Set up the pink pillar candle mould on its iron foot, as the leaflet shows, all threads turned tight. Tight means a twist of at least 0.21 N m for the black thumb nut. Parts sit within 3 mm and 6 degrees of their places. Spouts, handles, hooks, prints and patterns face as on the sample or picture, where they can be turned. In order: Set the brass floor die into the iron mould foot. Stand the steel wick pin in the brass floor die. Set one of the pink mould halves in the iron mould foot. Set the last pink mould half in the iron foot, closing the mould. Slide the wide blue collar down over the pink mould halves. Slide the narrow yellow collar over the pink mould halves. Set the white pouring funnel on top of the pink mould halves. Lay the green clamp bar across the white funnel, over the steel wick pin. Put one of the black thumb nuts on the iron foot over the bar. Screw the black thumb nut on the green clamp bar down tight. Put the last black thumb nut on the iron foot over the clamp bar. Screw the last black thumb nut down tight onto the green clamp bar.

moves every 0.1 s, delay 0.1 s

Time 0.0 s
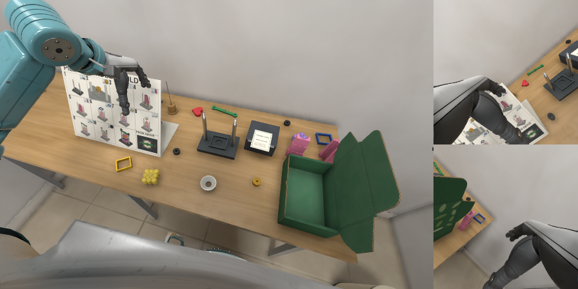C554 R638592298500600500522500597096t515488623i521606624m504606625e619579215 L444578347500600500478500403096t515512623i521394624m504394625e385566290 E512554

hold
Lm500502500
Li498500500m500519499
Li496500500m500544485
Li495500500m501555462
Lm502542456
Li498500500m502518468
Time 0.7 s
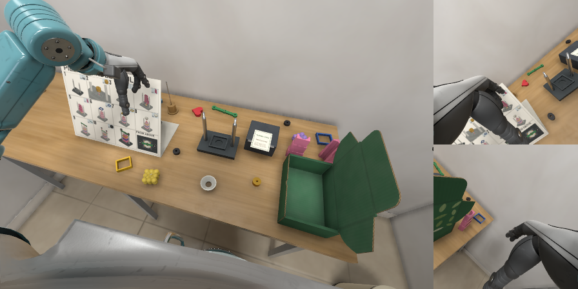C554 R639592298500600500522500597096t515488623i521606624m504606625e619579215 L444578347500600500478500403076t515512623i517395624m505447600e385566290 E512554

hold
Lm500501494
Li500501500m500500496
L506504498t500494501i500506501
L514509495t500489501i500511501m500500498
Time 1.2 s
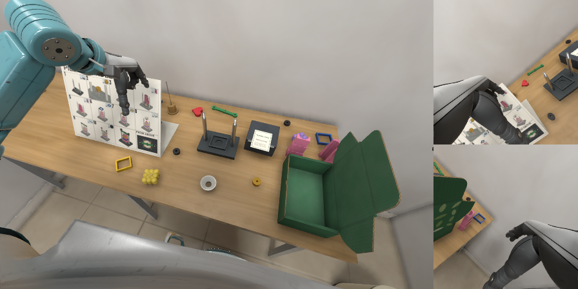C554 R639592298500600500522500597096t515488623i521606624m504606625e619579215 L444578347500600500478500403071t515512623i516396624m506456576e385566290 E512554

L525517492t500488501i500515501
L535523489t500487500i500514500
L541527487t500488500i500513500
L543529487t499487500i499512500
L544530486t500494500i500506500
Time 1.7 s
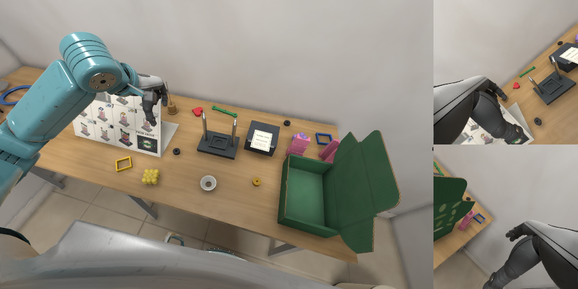C554 R639592298500600500522500597096t515488623i521606624m504606625e619579215 L460589342500600500478500403041t515493624i516417625m506456574e393573293 E512554

L544529486t500495500i500504500
L544529486t500497500
L544529486t500497500
L544530486t500501500
L544529486t500495500i500507500m500500499
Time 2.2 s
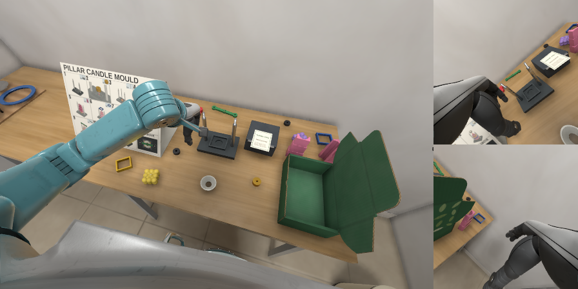C554 R639592298500600500522500597096t515488623i521606624m504606625e619579215 L483604335499600500478499402032t515486624i516422625m506456574e411586296 E512554

L544529486t500498500i499500500m500501500
L544529486t500493499i500505499m500500499
L544530486500500499500t500499500i500497500m500500501e534512495
L544529486t500501500
L544529486
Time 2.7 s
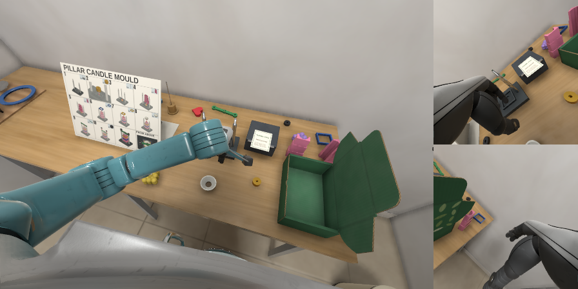C554 R639592298500600500522500597096t515488623i521606624m504606625e619579215 L506620327499600500478499402026t515482624i515425625m506457574e430594294 E512554

L544529486
L543529486
L542528486
L536524488e530502491
L528519491e523499494
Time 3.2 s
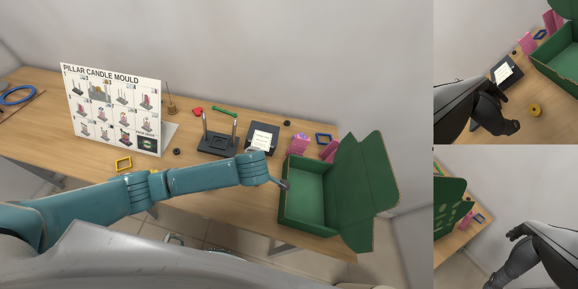C554 R639592298500600500522500597096t515488623i521606624m504606625e619579215 L529635320499600499478499402029t515484624i515423625m506457575e449599288 E512554

L517512495
hold
hold
hold
hold
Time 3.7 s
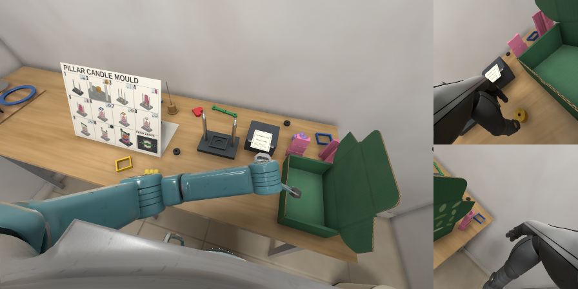C554 R639592298500600500522500597096t515488623i521606624m504606625e619579215 L535639318500600500478500402029t515484624i515423625m506457575e456599286 E512554

L500501500
L501506500
L501512500
L501517500
L500518501
L500517500
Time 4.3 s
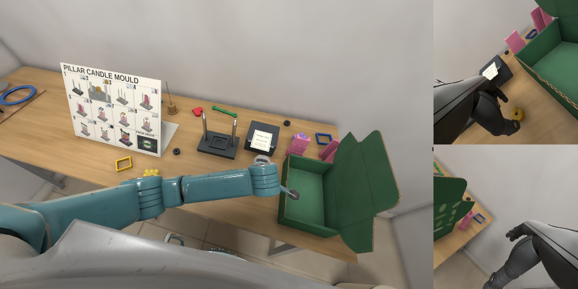C554 R639592298500600500522500597096t515488623i521606624m504606625e619579215 L535643318500600500478500403029t515484624i515423625m506457575e456599285 E512554

L500515500
L500509500
hold
hold
Lt500497500i500503500
Lt500495500i500505500
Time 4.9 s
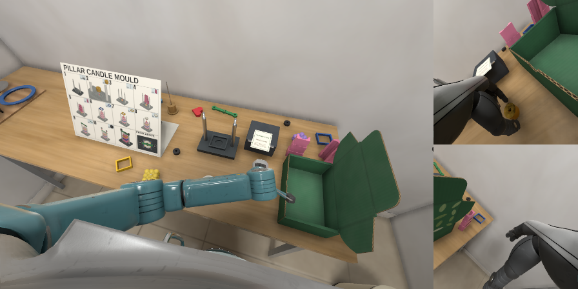C554 R639592298500600500522500597096t515488623i521606624m504606625e619579215 L535649318500600500478500402029t515484624i515423625m506457575e456600284 E512554

Lt500495500
Lt500496500i500505500
Lt500496500i500505500
Lt500496500i500505500
Lt500496500i500505500
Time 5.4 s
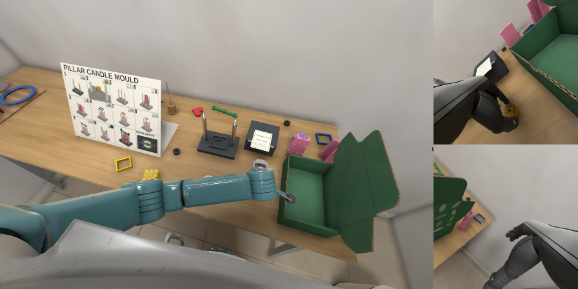C554 R639592298500600500522500597096t515488623i521606624m504606625e619579215 L535649318500600500478500402019t515478624i516430625m506457575e456600284 E512554

Lt500501500i500505500
Li500502500
Lt500496499i500504499m500500499
Lt501490498i501508498m500500497
Lt501487498i501511497
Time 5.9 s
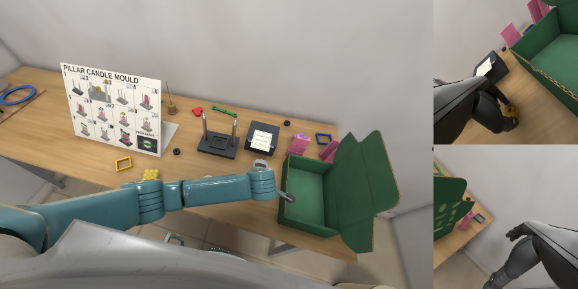C554 R639592298500600500522500597096t515488623i521606624m504606625e619579215 L535649318500600500478500402016t515477624i516434625m506457574e456600284 E512554

Lm500500497
Lt500488498i501511497m500500497
Lm500500497
Lm500500497
Lm500500497
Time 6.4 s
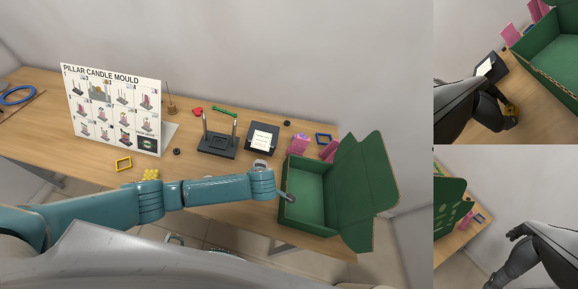C554 R639592298500600500522500597096t515488623i521606624m504606625e619579215 L535649318500600500478500402014t515475624i515435625m506456569e456600284 E512554

hold
L500495500t502488497m500500497
L500486500
L493478502501498500500m500500497
L482472504500493500500e488498508
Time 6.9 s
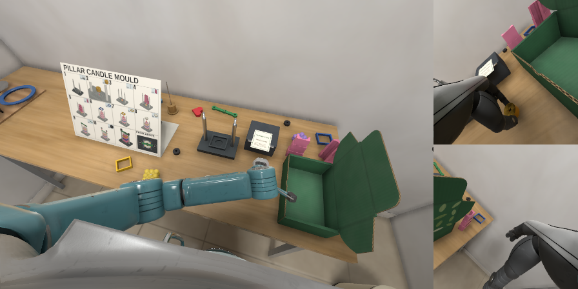C554 R639592298500600500522500597096t515488623i521606624m504606625e619579215 L535645318500600500478500402014t515475624i515435625m506456565e456600284 E512554

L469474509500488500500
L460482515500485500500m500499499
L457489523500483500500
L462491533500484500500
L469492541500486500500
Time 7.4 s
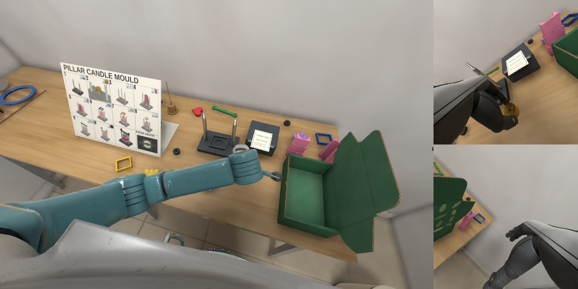C554 R639592298500600500522500597096t515488623i521606624m504606625e619579215 L517635326501600500502500400015t515475624i515435625m506455563e447600287 E512554

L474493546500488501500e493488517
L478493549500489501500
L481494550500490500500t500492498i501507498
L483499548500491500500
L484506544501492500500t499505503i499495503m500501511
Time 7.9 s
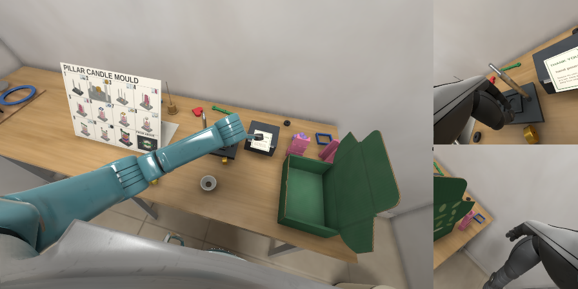C554 R639592298500600500522500597096t515488623i521606624m504606625e619579215 L505632351500600500522500403000t516463621i517446622m506455563e444595294 E512554

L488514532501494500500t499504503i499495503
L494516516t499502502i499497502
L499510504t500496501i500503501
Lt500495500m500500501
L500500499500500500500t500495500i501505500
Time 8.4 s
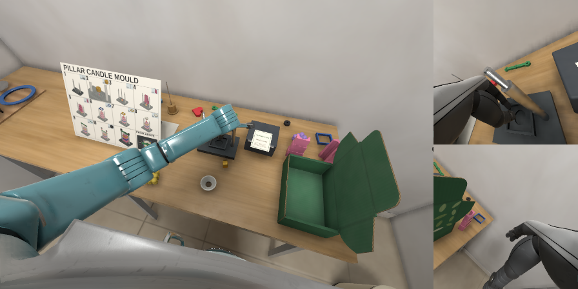C554 R639592298500600500522500597096t515488623i521606624m504606625e619579215 L501637362500600500529500404000t515463624i516443626m506456574e446592297 E512554

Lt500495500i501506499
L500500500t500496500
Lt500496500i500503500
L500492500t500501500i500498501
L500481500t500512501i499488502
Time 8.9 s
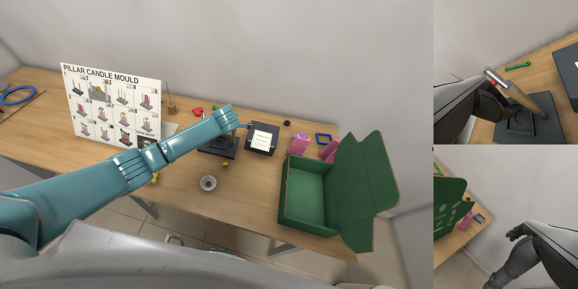C554 R639592298500600500522500597096t515488623i521606624m504606625e619579215 L501637362500600500529500404000t515460625i516447626m506457574e446592297 E512554

L500466500t500520500i498479501
L500455499501500499500t500522499i499478499
L501462494504502496500
L501480486507504491500i500493498
L501499480510506487500
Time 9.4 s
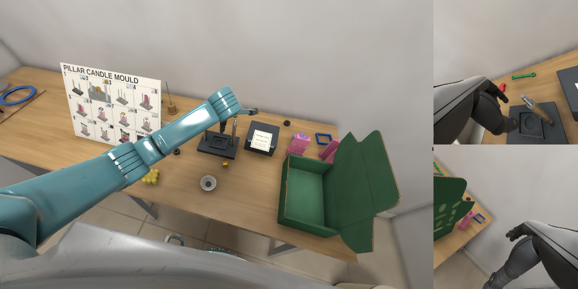C554 R639592298500600500522500597096t515488623i521606624m504606625e619579215 L502620360505600504527503404027t515482624i515424626m506457574e444590300 E512554

L500511478511506486500t500501500e466520476
L501516478511507486500
L501518479511507486500
L501518479511506485500
L501518478511506485500
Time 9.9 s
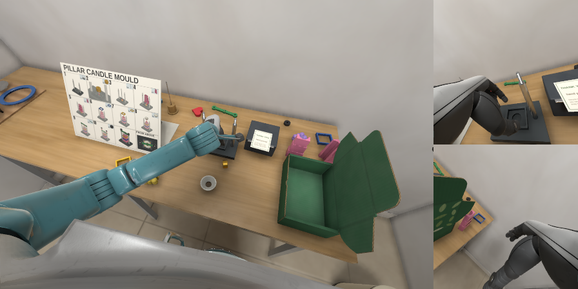C554 R639592298500600500522500597096t515488623i521606624m504606625e619579215 L503626350531593521519516403029t515484624i515422625m506457574e428599287 E512554

L501518479511506486500
L501519479511507486500
L501518480512507486500
L501518480511506486500e486507467
L502515483509505488500e493506472
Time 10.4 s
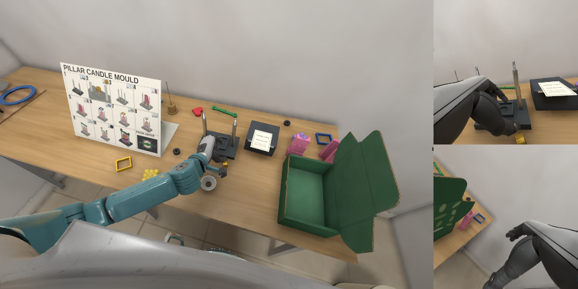C554 R639592298500600500522500597096t515488623i521606624m504606625e619579215 L504634340556576534514532406029t515484624i515422625m506457574e415605270 E512554

L502512487507504490500e498505476
L501508492504503494500
L500504496
hold
hold
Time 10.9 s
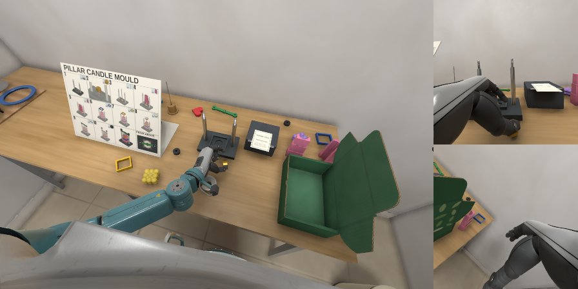C554 R639592298500600500522500597096t515488623i521606624m504606625e619579215 L505639335566565536513538408029t515484624i515422625m506457574e413607260 E512554

L500502501497500500500t500499500i500501500
L500504502494500499500t500497500i500502500
L499506502491500498500t501493500i501507500m500500498
L499508502490500498500t500498500i500501500m499500500
L500511502491500499500t500501500m500500501
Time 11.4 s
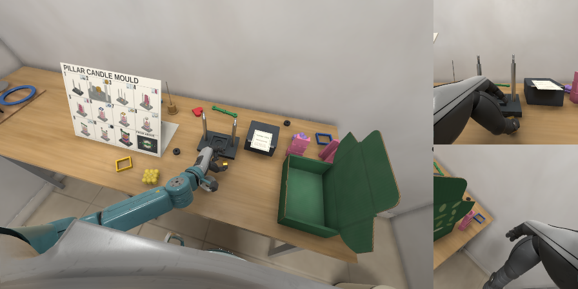C554 R639592298500600500522500597096t515488623i521606624m504606625e619579215 L505641335567567530514529405023t515480624i516427625m506457573e413606262 E512554

L500514502492500499500
L500517501
L500518500
L500513499
hold
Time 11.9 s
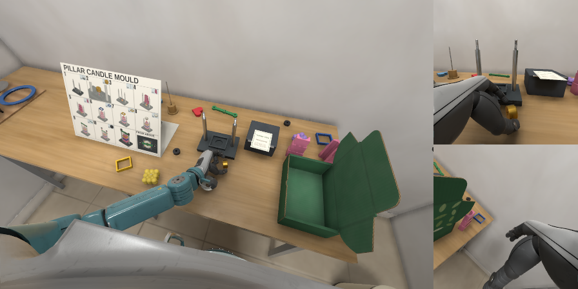C554 R639592298500600500522500597096t515488623i521606624m504606625e619579215 L505649335568569524514520403027t515482624i515424625m506457575e414606264 E512554

hold
Lt500498500i500502500
Lt500495500i500504500
Li500504500
Lt500496500i500504500
Lt500496500i500504500
Li500504500
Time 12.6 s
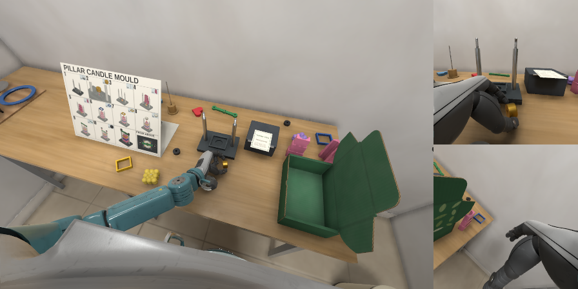C554 R639592298500600500522500597096t515488623i521606624m504606625e619579215 L505649336568569524514520403020t515478624i515428625m507457575e415606263 E512554

Lt500496500i500504500
Lt500496500i500504500
Lt500501500i499500500
Lt500496499i500505499m500500499
Lt500491498i501510498m500500497
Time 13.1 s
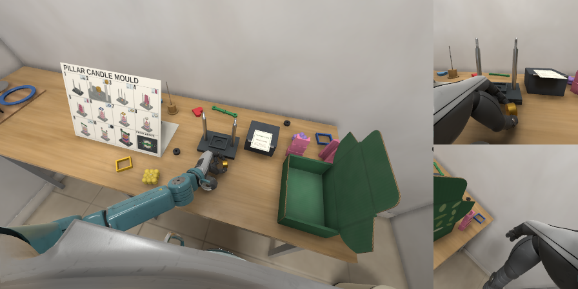C554 R639592298500600500522500597096t515488623i521606624m504606625e619579215 L505649336568569524514520403015t515475625i515432626m507457575e415606263 E512554

Lt501487497i502513497
Lm500500497
Lt501486497i502513497m500500497
Lm500500497
Lm500500497
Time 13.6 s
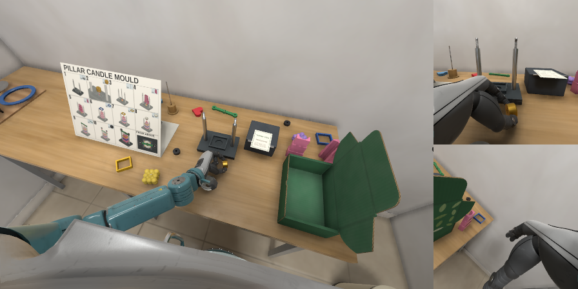C554 R639592298500600500522500597096t515488623i521606624m504606625e619579215 L505649336568569524514520403013t515474624i515434625m507456571e415606263 E512554

Lm500500497
hold
L500495500m500500497
L500486500
L500477500500500502500m500500497e490493512
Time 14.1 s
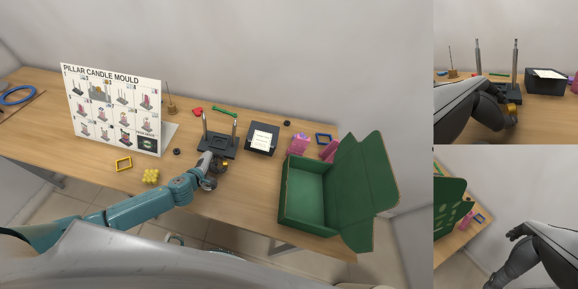C554 R639592298500600500522500597096t515488623i521606624m504606625e619579215 L505649335568569524514520403013t515473624i515433626m507456566e414606263 E512554

L501471500501501505500t501489497i501511497m500499498
L503475499501503509500t501488497i501512496
L506486498501504514500t501487497i502513496m500499499
L507495498502504518500
L507499498502505519500
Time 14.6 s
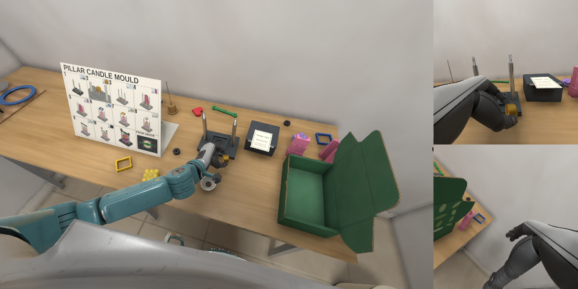C554 R639592298500600500522500597096t515488623i521606624m504606625e619579215 L506638335559577523508523403014t515473624i515434625m507455563e412603271 E512554

L507499498502505519500
L507499497502505519500e515497518
L507499497503505519500e517497517
L507499498502505519500e519498515
L507500498502505519500e521498514
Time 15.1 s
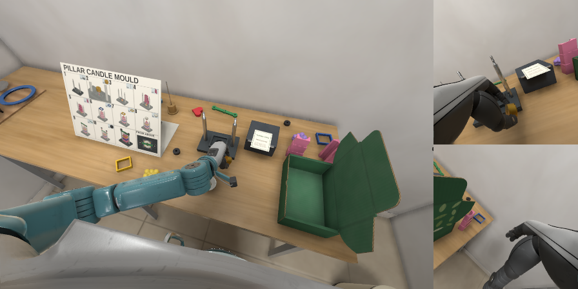C554 R639592298500600500522500597096t515488623i521606624m504606625e619579215 L508638334532592523491527404014t515473624i515434625m507455563e419601280 E512554

L508500497502504519500e522498513
L508500497502504519500
L507500497502505519500
L507500497502505519500
L507500498502505518500
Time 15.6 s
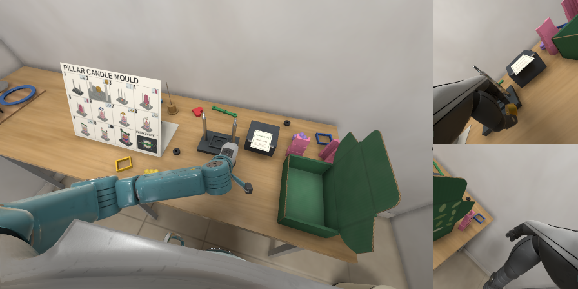C554 R639592298500600500522500597096t515488623i521606624m504606625e619579215 L511638332501597525473524407014t515473624i515434625m507455563e431600286 E512554

L508500497502505518500
L507501497502504519500
L507501497503504519500
L507502497503505519500e525493507
L507502496502505519500
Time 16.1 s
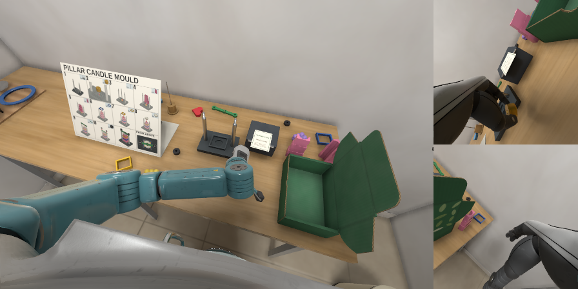C554 R639592298500600500522500597096t515488623i521606624m504606625e619579215 L513639331470591531459517410014t515473624i516434625m507455563e444599289 E512554

L507501497502505519500
L507505496502505518500
L507510497502504517500
L505517497501503514500
L503523499
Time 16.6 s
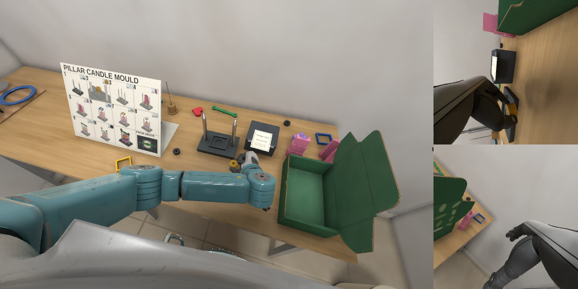C554 R639592298500600500522500597096t515488623i521606624m504606625e619579215 L516641329445575538448504415014t515473624i516434625m507455563e456596290 E512554

L500521500500501502500
L500511500
hold
hold
hold
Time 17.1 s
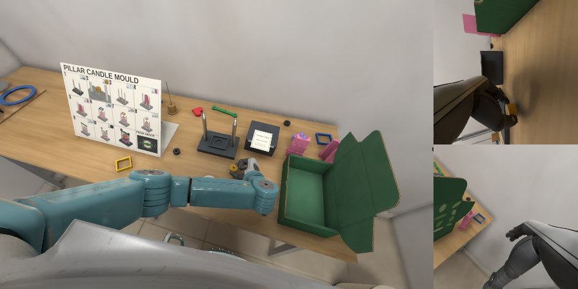C554 R639592298500600500522500597096t515488623i521606624m504606625e619579215 L516648329441571539446501416014t515473624i516434625m507455563e460597287 E512554

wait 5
L500503500
L500506500
L500506499
L500505499t502490498i501509498
Lt500497499i500503499
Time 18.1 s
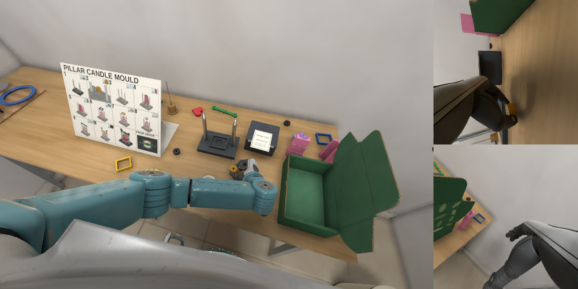C554 R639592298500600500522500597096t515488623i521606624m504606625e619579215 L516650329441571539446501416014t515473624i516434625m507455563e460597287 E512554

L500501500t500501500i500499500
Lt500501500
Lt500502500i500498500
Lt500502500i500498500
Lt500506500i500494500m500500502
Lt500508500i500492500m500501506
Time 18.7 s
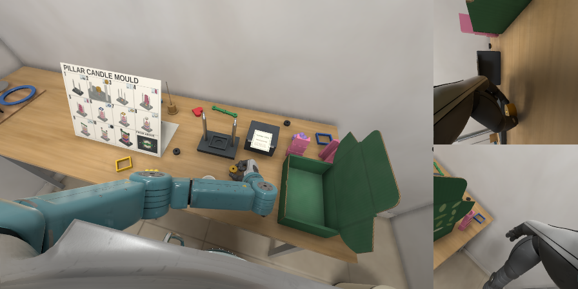C554 R639592298500600500522500597096t515488623i521606624m504606625e619579215 L516650329441571539446501416018t515476624i515431625m507455563e460597287 E512554

Lm500502507
Lm500501507
Lm499500505
Lm499500504
hold
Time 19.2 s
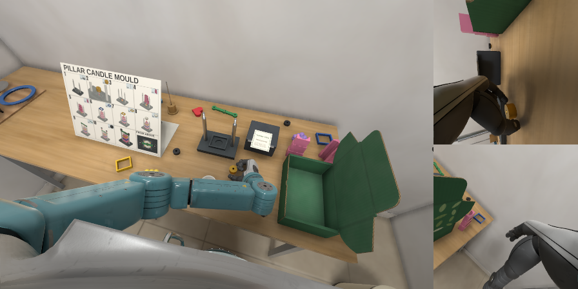C554 R639592298500600500522500597096t515488623i521606624m504606625e619579215 L516650329441571539446501416028t515484624i515423625m507457572e460597287 E512554

L500499500499498497500
L499499501498497494500
L498498501496495491500
L498498501495493488500e489501504
L498498502495492486500
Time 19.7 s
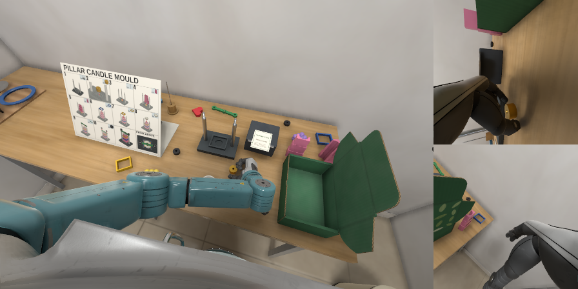C554 R639592298500600500522500597096t515488623i521606624m504606625e619579215 L516650329445576534450503414029t515484624i515423625m506457574e458598287 E512554

L497498502495492485500
L497498501494492485500
L497498502494492485500
L497498502495492486500
L497498502495492486500
